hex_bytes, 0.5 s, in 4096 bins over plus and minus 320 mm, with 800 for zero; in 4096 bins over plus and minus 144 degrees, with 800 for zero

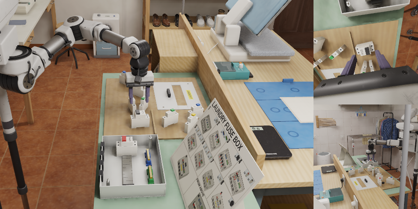R -45 733 1304, 1 100 0, -98 1 -21, 55. Base. Camera 881, 2 50 87, 100 -4 0

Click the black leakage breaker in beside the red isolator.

7CA7E88978008008007F1800800800
